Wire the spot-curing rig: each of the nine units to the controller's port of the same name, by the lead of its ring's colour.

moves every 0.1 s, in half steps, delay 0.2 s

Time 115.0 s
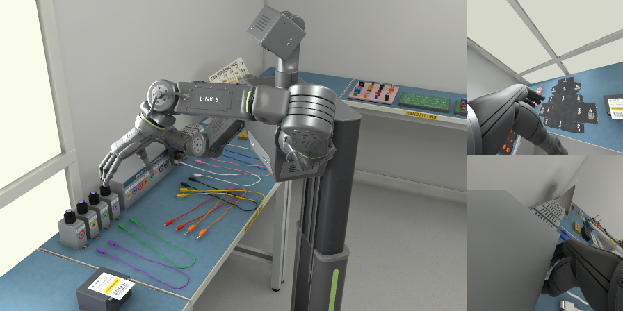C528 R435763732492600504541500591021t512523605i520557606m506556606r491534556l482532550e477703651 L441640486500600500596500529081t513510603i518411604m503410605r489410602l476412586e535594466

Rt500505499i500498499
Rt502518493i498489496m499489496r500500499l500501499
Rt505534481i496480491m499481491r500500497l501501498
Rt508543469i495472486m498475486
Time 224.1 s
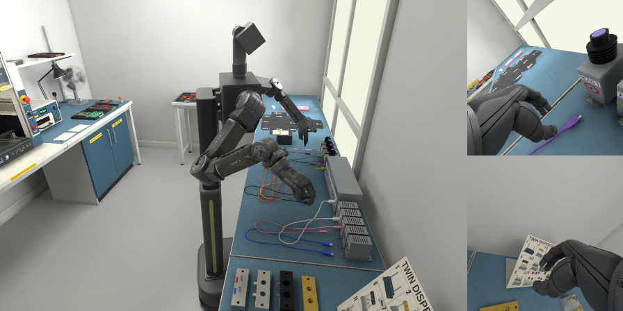C528 R553636428527595486567471432025t512520605i520558605m505558605r492533555l482532550e470640482 L617707681509600497472499404025t512479605i520442605m506442605r492467555l482467549e555611680

hold
hold
hold
hold
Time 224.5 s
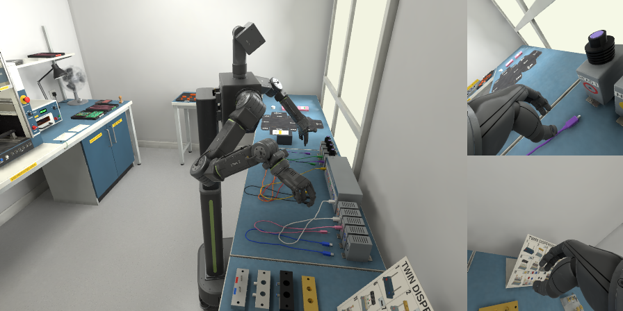C528 R553636427527595486567471432025t512520605i520558605m505558605r492533555l482532550e470640482 L617706680509600497472500404025t512479605i520442605m506442605r492467555l482467549e556611680

L507518497
L515538494
L520558492
L521564494
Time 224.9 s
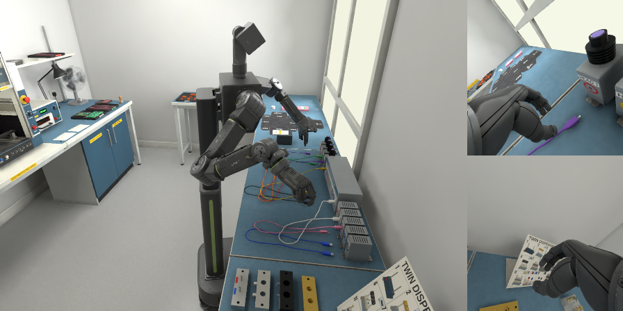C528 R553636428527595486567471432025t512520605i520558605m505558605r492533555l482532550e470640482 L617707681509600497472499404025t512479605i520442605m506442605r492467555l482467549e556611679

L515562494502500499500
L509552496
L504544499
L500538500
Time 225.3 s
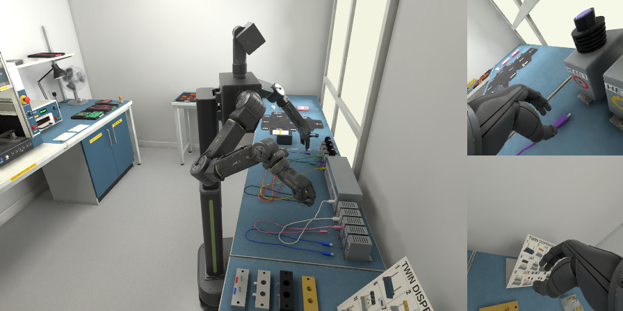C528 R553636428527595486567471432025t512520605i520558605m505558605r492533555l482532550e470640482 L621716679508600497472499404025t512479605i520442605m506442605r492467555l482467549e559619672

L500526500500500500500
hold
hold
L498502501t500496500i500502500m500503500l501501501
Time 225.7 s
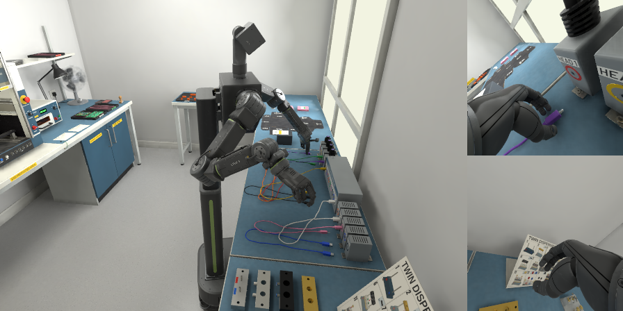C528 R553636428527595486567471432025t512520605i520558605m505558605r492533555l482532550e470640482 L621722679509600497472500404025t512479605i520442605m506442605r492467555l482467549e559625668

Lt500494500i500504500m500504500
Li500504500m500505500
Lt500495500i500504500
Lt500495500i500504500m499505500
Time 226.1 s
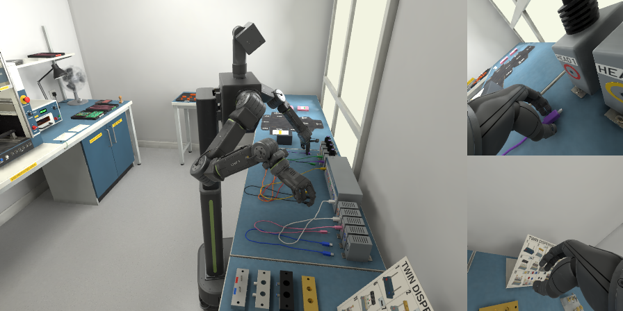C528 R553636427527595486567471432025t512520605i520558605m505558605r492533555l482532550e470640482 L621723679509600498472500404020t512476605i520444605m506443605r492467555l482467550e560625667

Lt500495500i500505500m499505500
Lt500495500i500505500m499506500
Lt500499500i499500500
Lm500506499
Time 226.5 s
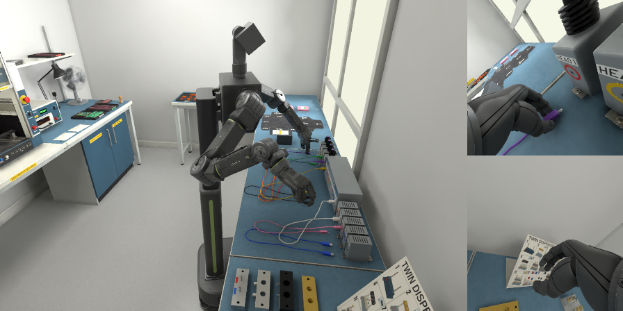C528 R553636428527595486567471432025t512520605i520558605m505558605r492533555l482532550e470640482 L622723679509600498472500404011t512471605i520449605m505445606r492467555l482467550e560625667

Lm500507499
Lt501496499i500502500m500502499
Lt501488496i500506498m500505498r500500499l500500499
Lt502480493i499509497m499508496r500500498l500500498
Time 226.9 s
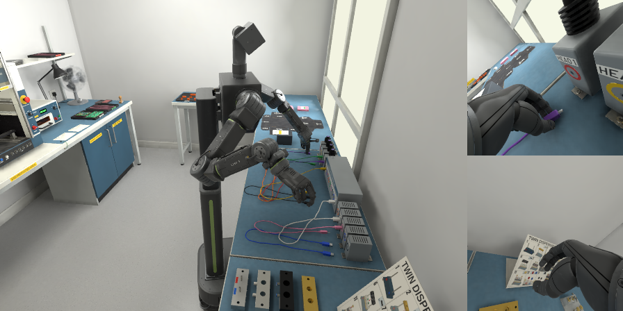C528 R553636428527595486567471432025t512520605i520558605m505558605r492533555l482532550e470640482 L622723680509600498472500404011t512471605i520448606m505448606r492467555l482467550e560625667

Lt503477490i498511496m499511495r500500497
Lt503479491l501500498
Li498511496r500500498l501500498
Lr500500498
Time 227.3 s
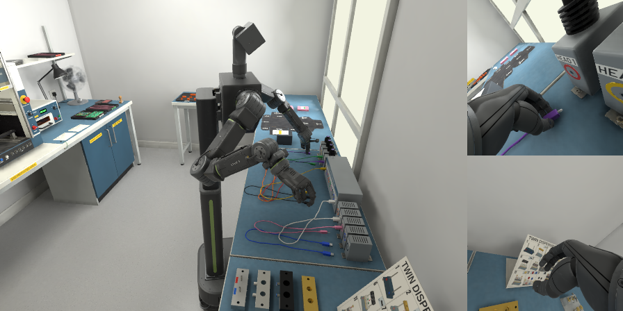C528 R553636428527595486567471432025t512520605i520558605m505558605r492533555l482532550e470640482 L622723679509600498472500404007t512468605i520449605m505448605r492467554l482467548e560625667

Lr500500498l500500498
hold
Lr500500498l500500498
hold
L496498500
L497480499r500499499l500499499e503480512
L497458499e502462527
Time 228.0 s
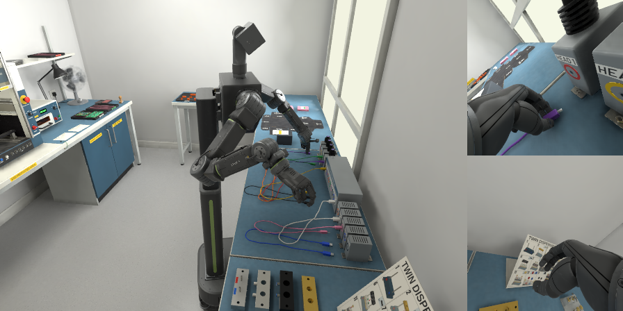C528 R553636427527595486567471432025t512520605i520558605m505558605r492533555l482532550e470640482 L622723679509600498472500404007t512468604i520449605m505448605r492467549l482467544e560625667

L497436499e500446539
L493422492500496500500e494438545
L481418473500490500500i498512496r500499499l500499499e495440541
L467422451500480500500e497448529
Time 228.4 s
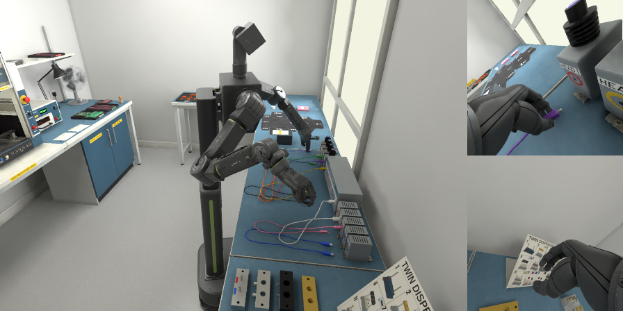C528 R553636428527595486567471432025t512520605i520558605m505558605r492533555l482532550e470640482 L621717679509600498472500404007t512468604i520449605m505448605r492466549l482466544e560621670

L454444421500470500500e504468509
L442466403500462500500e515492488
L436488392500458500500i498512495r499499499e519508473
L435500390500456500500e526514462
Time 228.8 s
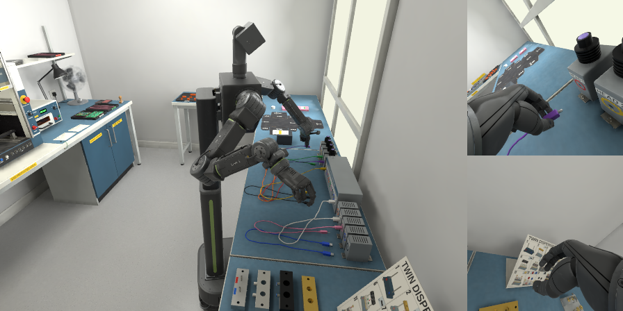C528 R553636428527595486567471432025t512520605i520558605m505558605r492533555l482532550e470640482 L617706671509600499483500402007t512468604i520450606m505448605r492465548l482465543e559613675

L443508406501462502500e530512456
L454512428501470502500e530508456
L470510456e522502468
L484506476498490501500
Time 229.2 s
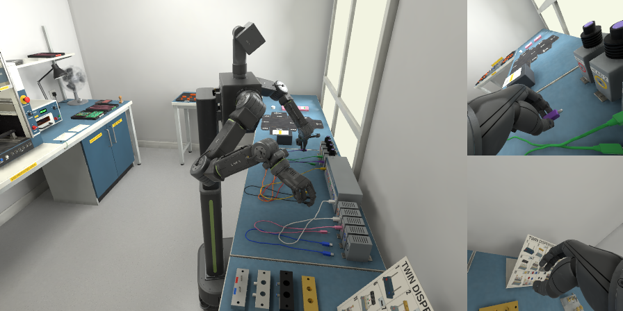C528 R553636427527595486567471432025t512520605i520558605m505558605r492533555l482532550e470640482 L608706656510600501504500400007t512468605i520450605m505448605r491464547l482465543e562614671

hold
L497500497498498501500
hold
hold
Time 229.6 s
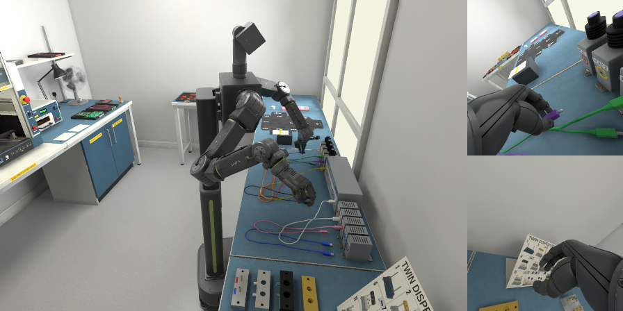C528 R553636427527595486567471432025t512520605i520558605m505558605r492533555l482532550e470640482 L605707651509600501510500401007t512468605i520450605m505448605r491464547l482465543e565614667

B499499499
B495494490
B487486473
B477476454
L493494492 B470469442
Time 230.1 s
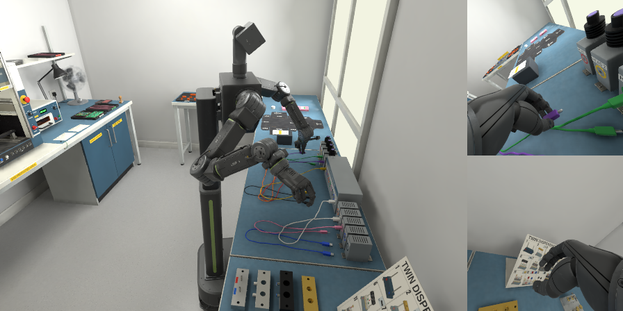C528 R551636427526595486567471431025t512520605i520558605m505558605r492533555l482532550e469640482 L606707650509600501510500400007t512468605i520450605m505448605r491464547l482465543e565614666

B468467438
B470469442
B476475453
B485484470
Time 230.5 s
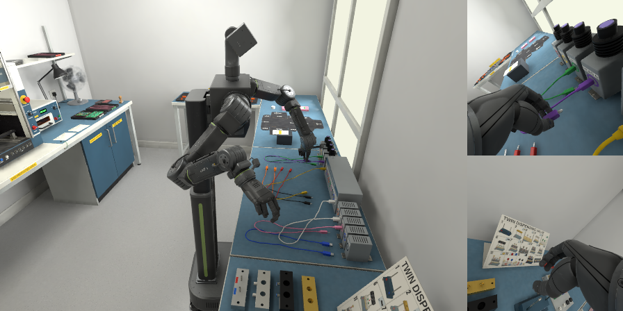C528 R518636406524595482555471422025t512520605i520558605m505558605r492533555l482532550e446640474 L605707619509600500495500400007t512468605i520450605m505448605r491464547l482465543e568614642

hold
hold
hold
Lm500509496r500499500
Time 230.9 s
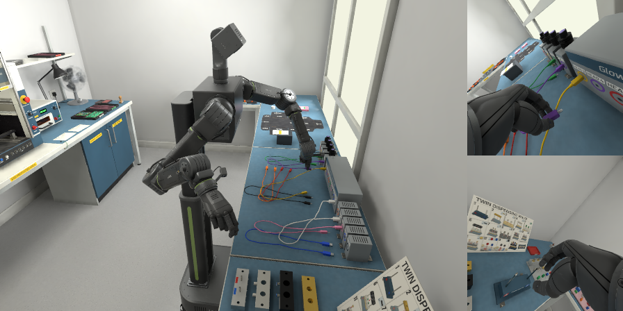C528 R495636396523595480547471417025t512520605i520558605m505558605r492533555l482532550e430640471 L602707600509600499485500401007t512468605i520450605m505448605r491464547l482465543e568614626

hold
hold
hold
hold
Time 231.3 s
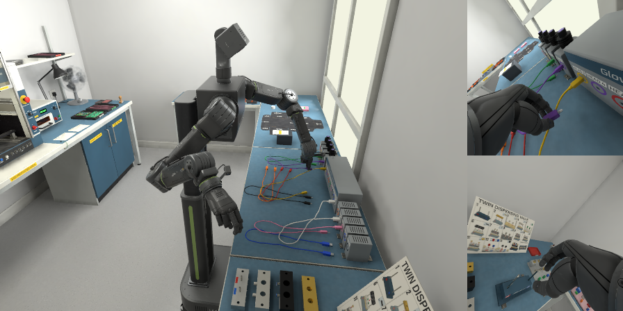C528 R497636398522595480548471417025t512520605i520558605m505558605r492533555l482532550e431640471 L604708601508600499485500401007t512468605i520450605m506448605r491464547l482465543e569614626

hold
hold
hold
hold
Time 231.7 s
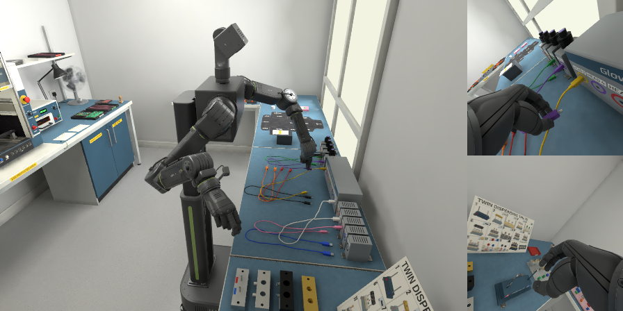C528 R497636397522595480548471417025t512520605i520558605m505558605r492533555l482532550e431640471 L603707601509600499485500401007t512468605i520450605m506448605r491464547l482465543e568614626

hold
hold
L517506500499496498500
L537512496499492498500
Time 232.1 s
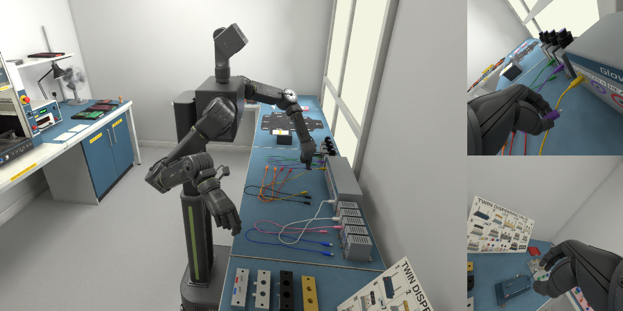C528 R497636397522595480548471417025t512520605i520558605m505558605r492533555l482532550e431640471 L603707601509600499485500401007t512468605i520450605m506448605r491464547l482465543e568614626

L559520492499488496500
L569522490499486496500
L565518489499488496500
L553510492
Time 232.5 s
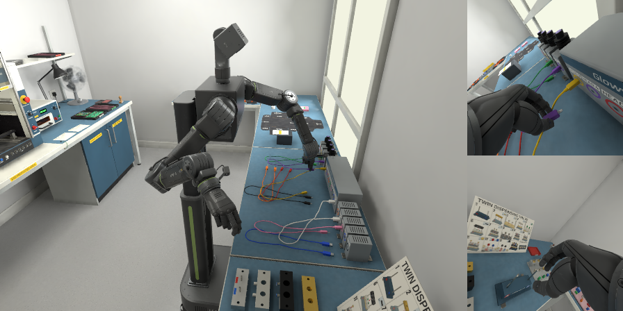C528 R497636397522595480548471417025t512520605i520558605m505558605r492533555l482532550e431640471 L608709600509600499488500401007t512468604i520450605m506448605r491464547l482465543e569616623

L533504496
L517502500
L507500502
L503500501
